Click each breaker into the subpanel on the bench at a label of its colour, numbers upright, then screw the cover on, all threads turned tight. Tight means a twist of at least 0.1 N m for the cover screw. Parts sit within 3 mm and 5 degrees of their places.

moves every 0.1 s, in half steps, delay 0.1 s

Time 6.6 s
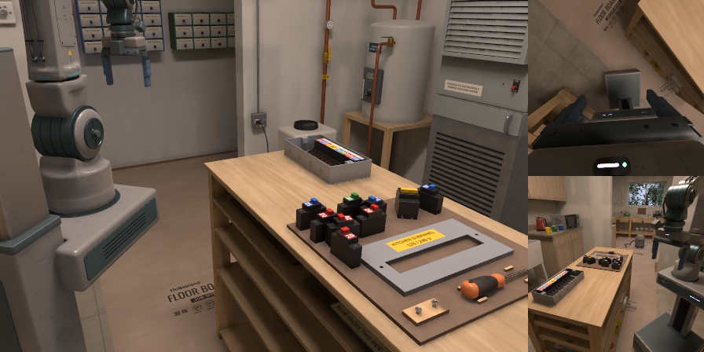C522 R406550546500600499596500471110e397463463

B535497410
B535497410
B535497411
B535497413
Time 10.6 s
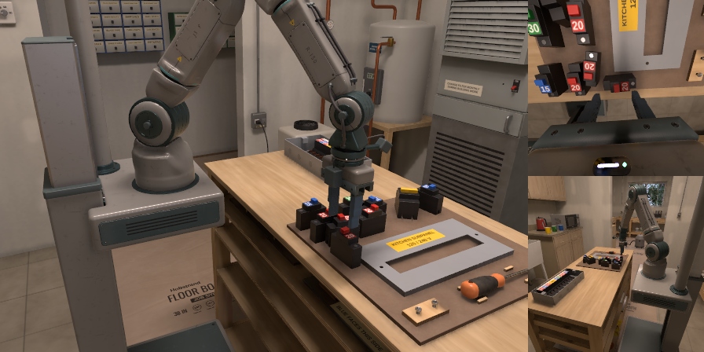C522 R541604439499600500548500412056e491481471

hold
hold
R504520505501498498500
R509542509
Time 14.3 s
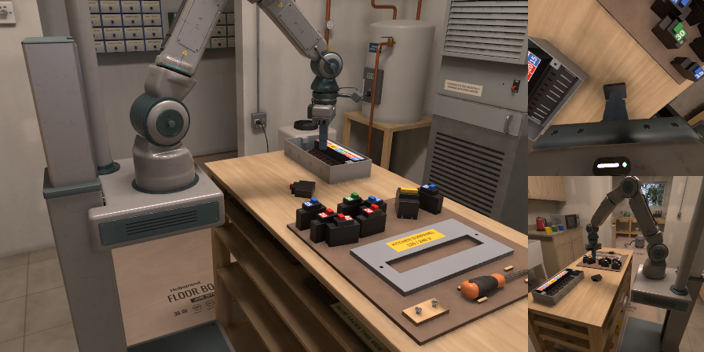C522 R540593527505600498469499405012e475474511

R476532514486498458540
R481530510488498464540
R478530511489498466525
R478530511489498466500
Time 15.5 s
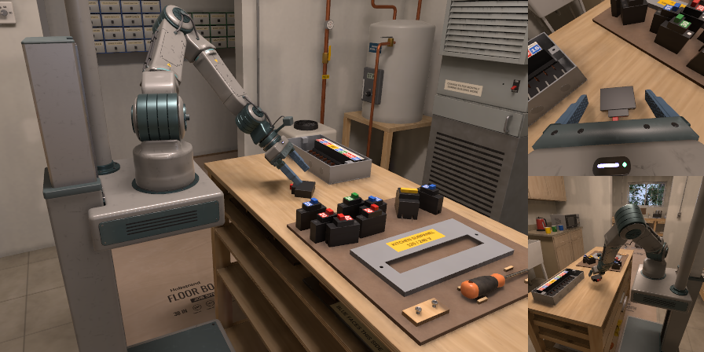C522 R529616533568571481472500404105e432511569

hold
R503514499
R505530498
R505542498
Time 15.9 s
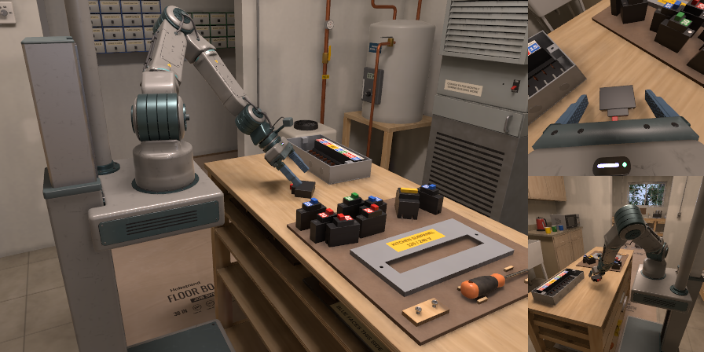C522 R528617532568571481472500404105e433512569

R501540498
R500532500
R500520500500500500460
R500510500500500500460
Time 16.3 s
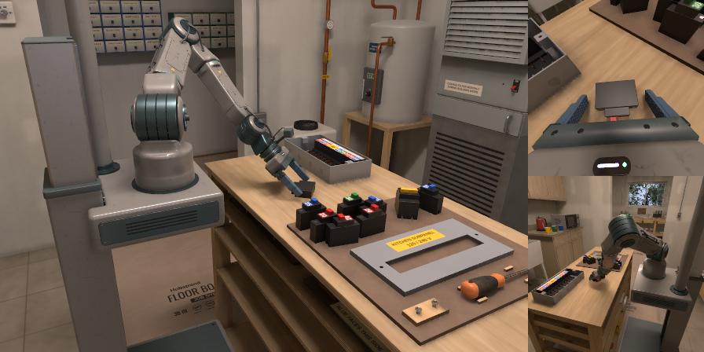C522 R529624532568571481472500404105e436520573

R498504499500500500460
R500500500500500500460
R500496500500500500490
R500474500500500500490
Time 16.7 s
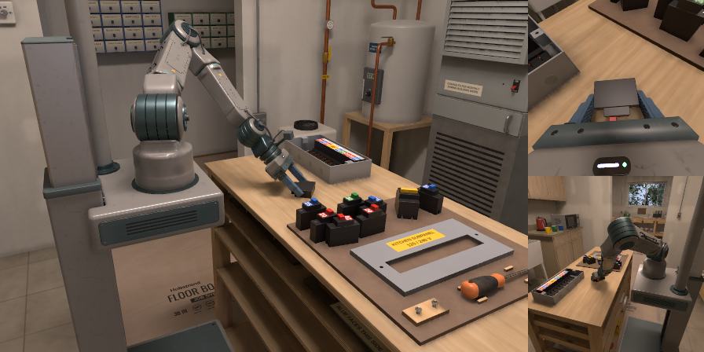C522 R529626532568571480472500404074e436521574

R499450502501498503490
R495442513504494514500
R490450526507488524500
R487472536509484534500
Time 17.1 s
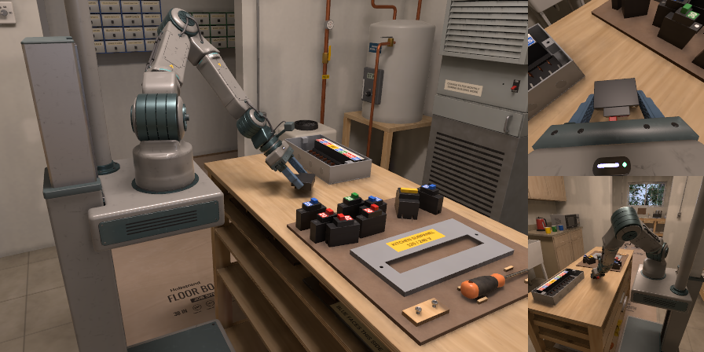C522 R528618533566573482474500403074e436510568

R483492539507482541500
R485500540508482543500
R486500538507482541500
R487500536506482540500
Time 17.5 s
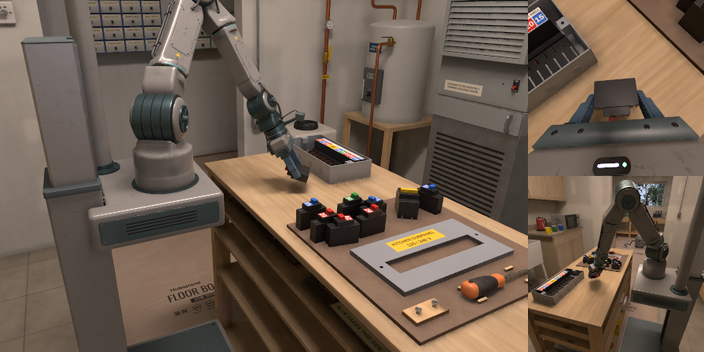C522 R525615541545589492486499401074e454487547

R484500537504482539500
R483500539503482540500e590492415
R477502547502478551500e591512434
R470504559499472564500
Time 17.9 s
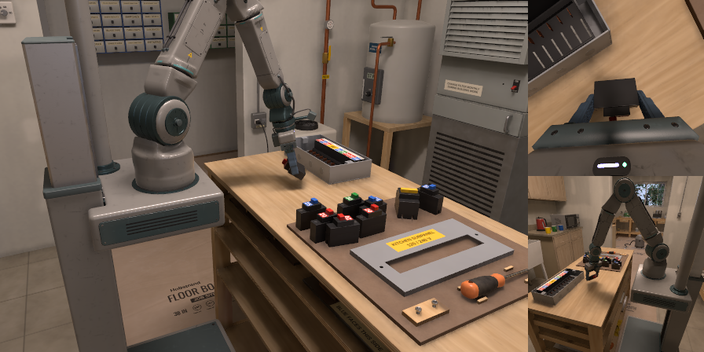C522 R522615548520598499498499400074e474480526

R468504562497470572500
R466500561494470574500
R465498560487470573500
R466496559484468571500
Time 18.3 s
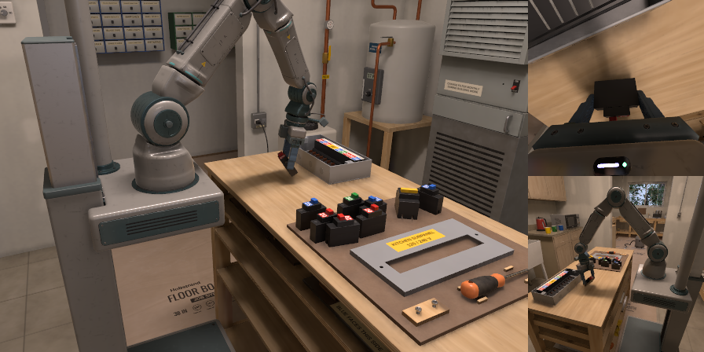C522 R516615560475597494519499402074e494490521

R470500550482472566500
R476506539484476555500
R485522524488484534500
R493532512
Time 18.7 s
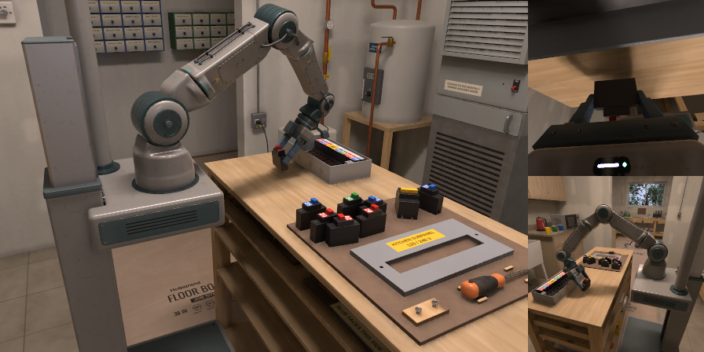C522 R510616571437573473540500408074e509516533

R496524503
hold
hold
hold
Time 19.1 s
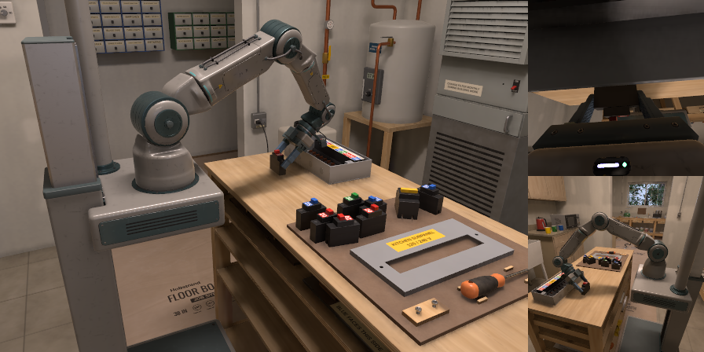C522 R509620572435571471541500409074e509519535

R500506500
R500514500
R500518500
R501516498500500500531
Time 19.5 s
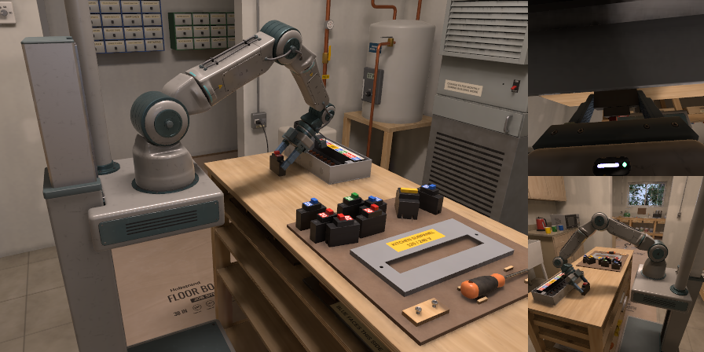C522 R509621572435571471541500409074e510520535

R501512498
hold
R500500500
R500496500502500496500
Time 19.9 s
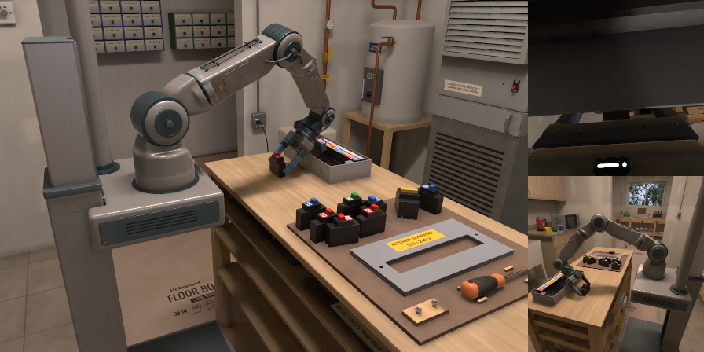C522 R509623571435571471541500409105e510521535

R505484503509500480500
R511468506516500463500
R515452506521500450500
R515448506524500445500
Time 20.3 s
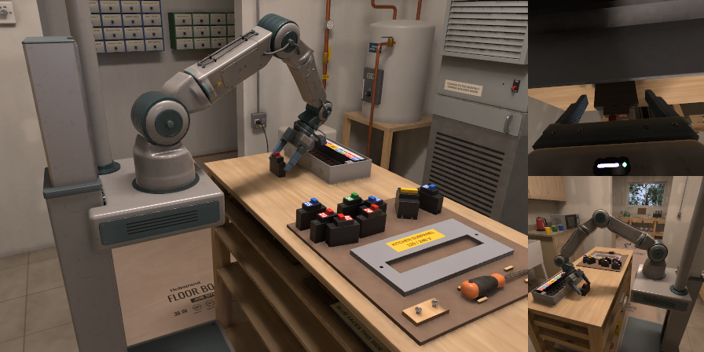C522 R510619572448582477541500409105e503507532

R510450503525500443500
R497454501525500443460
R488466498522500448460
R482476495519500458462
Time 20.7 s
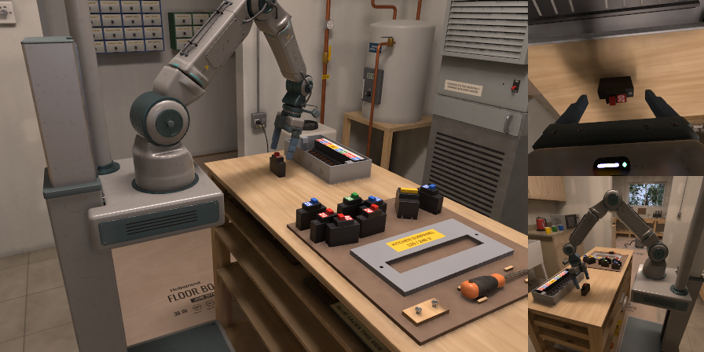C522 R512610573485599493541500409078e485485525

R489488496512500474500
hold
hold
hold
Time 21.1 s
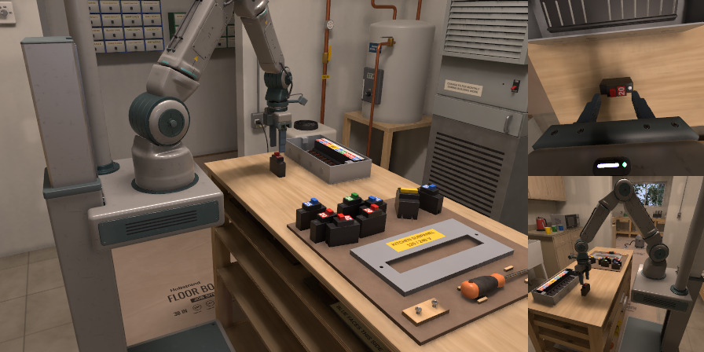C522 R509607572500600501541500409056e478481524

hold
hold
R498520499
R495538497
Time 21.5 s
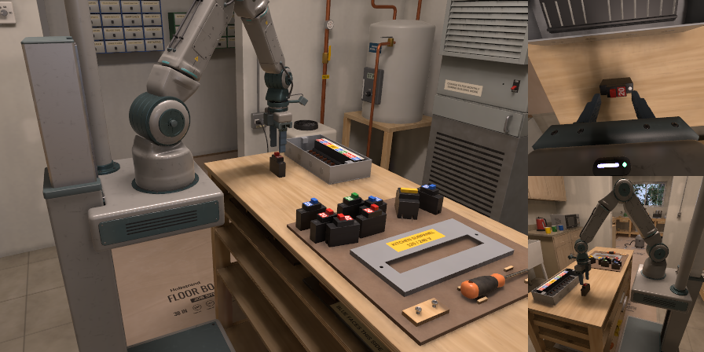C522 R510607572500600500541500409056e478481524

R496544498
R499534497500500500460
R501518498500500500460
R500508500500500500460
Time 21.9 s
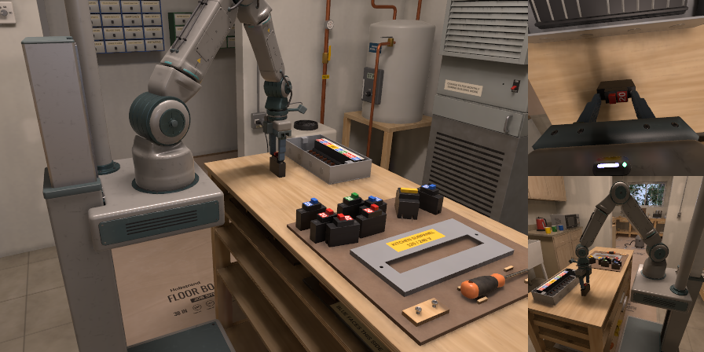C522 R509615572500600500541500409054e481484527

R500504500500500500490
R500498500500500500490
R500474500500500500490
R500444500
